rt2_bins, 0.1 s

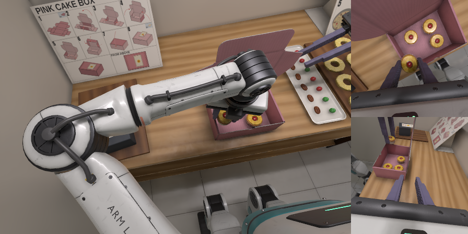R 536 -202 162, 1 82 -57, 100 -1 0, 35. L 405 95 122, 13 -5 -99, -37 -93 0, 49. Base. Camera 209 248 627, 41 0 -91, -17 -98 -8

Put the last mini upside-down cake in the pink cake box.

0 128 128 128 128 128 128 184 128 123 127 127 128 142 159 128 128 128
